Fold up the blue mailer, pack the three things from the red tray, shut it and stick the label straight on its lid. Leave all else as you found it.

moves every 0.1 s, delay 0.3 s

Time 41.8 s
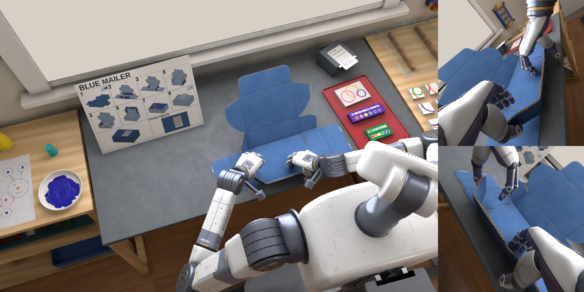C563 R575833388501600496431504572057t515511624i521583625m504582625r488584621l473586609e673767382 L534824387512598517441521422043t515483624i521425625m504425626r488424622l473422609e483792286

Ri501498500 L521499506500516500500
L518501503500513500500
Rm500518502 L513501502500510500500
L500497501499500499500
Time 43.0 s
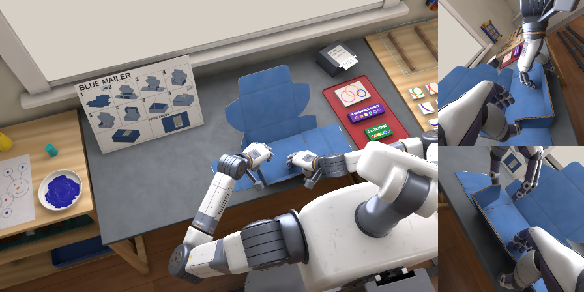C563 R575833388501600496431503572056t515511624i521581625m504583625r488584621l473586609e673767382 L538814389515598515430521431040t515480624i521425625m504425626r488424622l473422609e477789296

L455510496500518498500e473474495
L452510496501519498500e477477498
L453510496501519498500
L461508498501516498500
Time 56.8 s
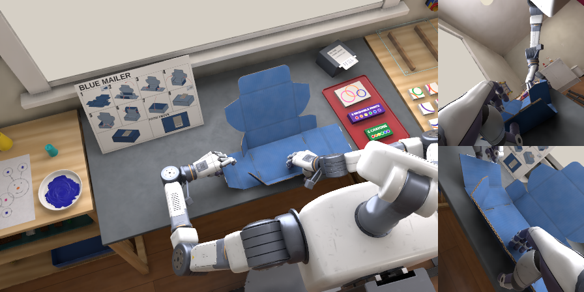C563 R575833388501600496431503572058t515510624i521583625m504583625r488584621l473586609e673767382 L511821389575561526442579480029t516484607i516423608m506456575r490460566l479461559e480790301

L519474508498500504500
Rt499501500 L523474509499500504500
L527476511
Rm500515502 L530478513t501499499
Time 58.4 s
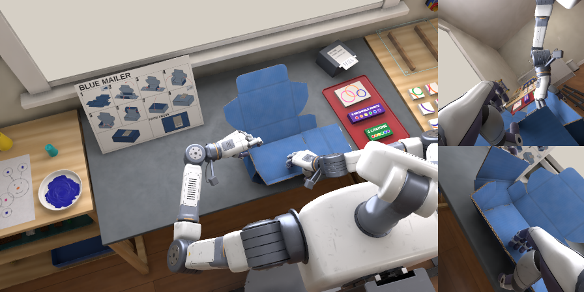C563 R575833388501600497431503572058t515510624i521583625m504584626r488584621l473586609e673767382 L529798395568570524434572477029t516483607i516423608m506456575r490460566l479461559e476788302

Rm500510502 L471491492499500502500
L474492493499500503500
L483495496
hold
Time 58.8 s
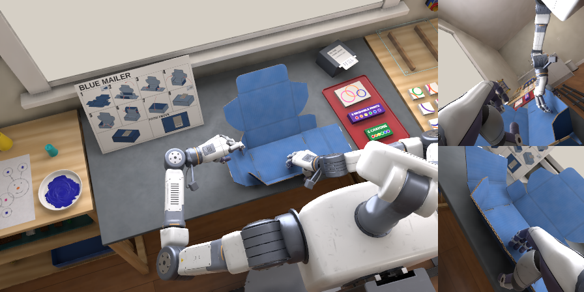C563 R575833388501600497431503572058t515510624i521583625m504584626r488584621l473586609e673767382 L514795390567570524434571477029t516483607i516423608m506456575r490460566l479461559e470783297

Rm500509503
hold
hold
Lt500501501i500499502
Rt501501500m500509503 Lt501505508i500493510m499499511r500501505l500501501
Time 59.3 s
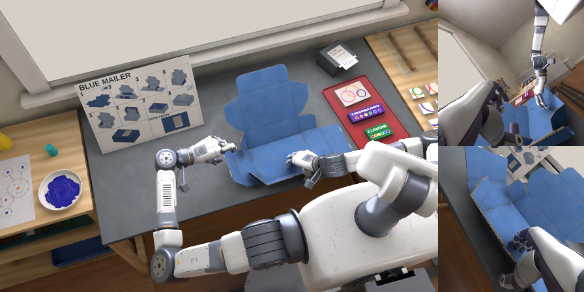C563 R575833388501600497431503572058t515510624i521583625m504584625r488584621l473586609e673767382 L508793388566572523432570477029t516483607i516423608m506456575r490460566l479461559e467780295

Rm500508503 Lt503513515i502482516m499491531r499499525l501503513
Lt499522515i502479514m498462547r497473550l499492537
Lt498523509i504483507m499441539r495440549l495460547
Lt498515502m499447519r498441530l491438531
Lt499507499i503495499r500464508l494447508
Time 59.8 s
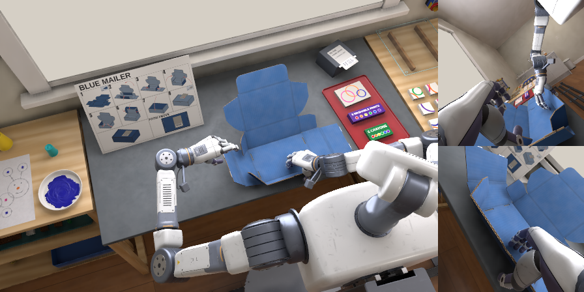C563 R575833388501600497431503572058t515511624i521583625m504584625r488584621l473586609e673767382 L508793388566572523432569477045t518492618i516409622m505454596r490462582l480464567e467780295

Lt500503499m500489499r501485498l498473495
Rm499508502 Lr501491498l500489495
Rt499500500 Lt500501500m500499500
Rm499507502 L498503499t500486502i500507500m500509500r500507500l500509503
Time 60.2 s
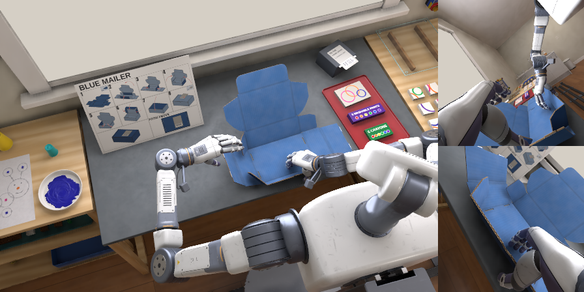C563 R575833388501600497431503572058t516511624i521583625m504584625r488584621l473586609e673767382 L508793388566572523432570477096t515511623i520397625m504396625r487401623l472404607e467780295

L493511489499499502500t500482502i500510500m500512500r500512500l500510504
Rm500507503 L486521480498497503500i500511500m500512500r500512500l500510504
L480530473498496504500t500489500i500510500m500512500r500511500l500505501
L477537475498497504500t500496500i500510500m500512500r500511500l499502500
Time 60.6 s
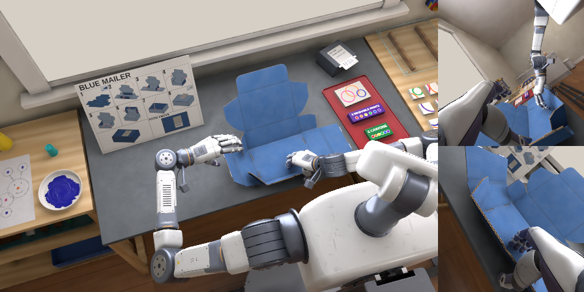C563 R575833388501600496431503572058t515511624i521583625m504584625r488584621l473586609e673767382 L508794387565572523432569477091t515506624i521401626m504398625r488399622l473405607e467780294

Rm500506503 L477543483498499505500t500495500i500504500m500505500r500505500l499500499
L481543492498500504500i500504500m500505500r500504500l499498499
L491535498499500503500t500494500m500501500l499497498e503504503
L502525502499500502500t500501500i500501500r500501500l499496498
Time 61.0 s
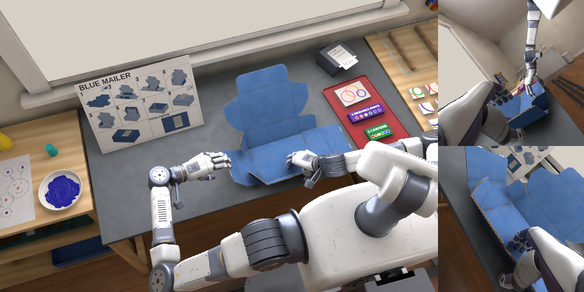C563 R575833388501600497431503572058t515511624i521583625m504584625r488584621l473586609e673767382 L500806376560576524429565472063t515492625i521415626m504414625r488414622l473417611e467779284

L515517507t500492499i500505499m500503499r500501500l499497498
L524511510t500501500i500501500m500501500
L529504512m500501500
R503510500495500497500 L530499512
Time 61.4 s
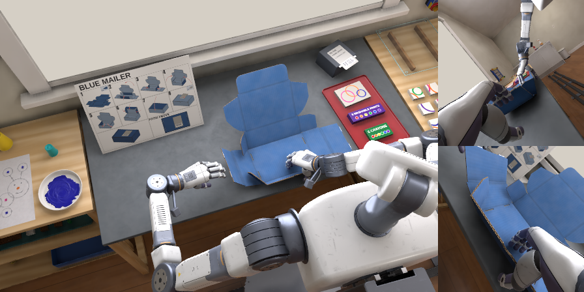C563 R575833388501600497431503572058t515511624i521583625m504583625r488584621l473586609e673767382 L497819375557579523427562471058t515489625i521417626m504416625r488416622l473418611e468780284

R502508502489500495500 L528493511
R502506504484500493500 L525489510
R502506504480500492500 L523487509
R502506504480500492500 L522488509
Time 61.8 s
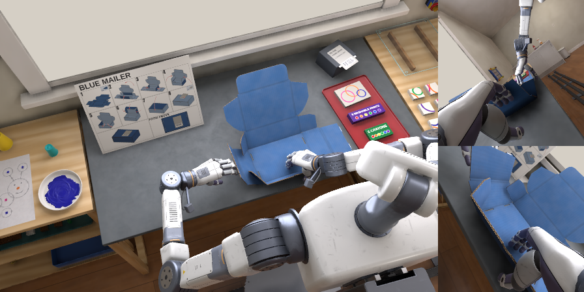C563 R575833389502600495431505572058t515511624i521583625m504583625r488584621l473586609e673767383 L509821379557579523427562471056t515488625i521417626m504417625r488416622l473418611e472784286

R502506503479500492500t500501500 L523488509499500501500e499500505
R502506503479500492500m500508503 L523489509499500502500
R503506502480501492500 L522492509499500502500
R503507501480500492500m500509503e485494510 L523495509499500502500i501497500
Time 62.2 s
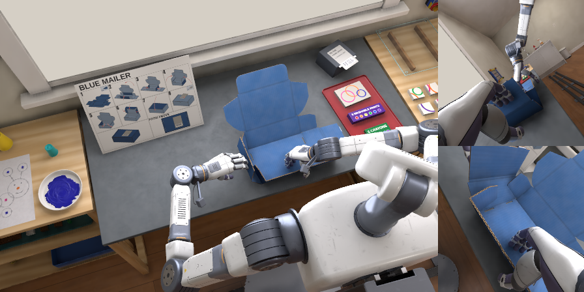C563 R574831390509596474431525568057t515510624i521583625m504582625r488584621l473586609e669763388 L518816382557579523427561471056t515489625i521418626m504418625r488416622l473418611e473786287

R503507500482500493500t500501500m499510502 L524498510499500502500
R504508499484500494500 L524500510499500502500
R504508497m499511502r499502502 L520503508499500502500i500497500
R505509496r499503502 L514506505499500503500
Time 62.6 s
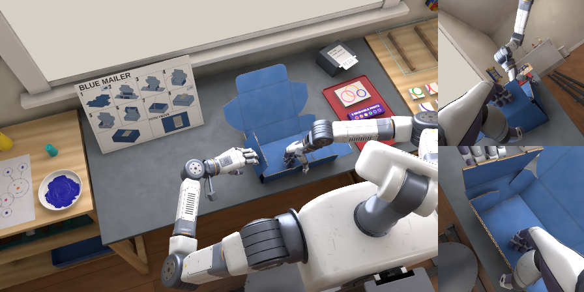C563 R573829392516587453434545560056t515511624i521583625m504581625r488582621l473586609e664759393 L527812386554581522425559470056t515489625i521419626m504417625r488416622l473418611e474786291

R505510495496500497500m499512502r499504502 L509507503
L507507503500500502500i500497500
Rr498505501
Rr498506501
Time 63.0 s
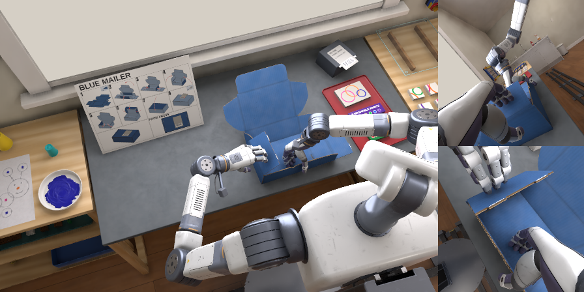C563 R573828392518583447435551557056t515511624i521583625m504581626r488581621l473586609e661758394 L534814388552583520423556469056t515489625i521418625m504417625r488416622l473418611e476788294

Rm499512501
Rm500513501r498507501
R505510496
R506502494499500499500
R506492492504500501500r498507501
R506476490510500503500r498506501
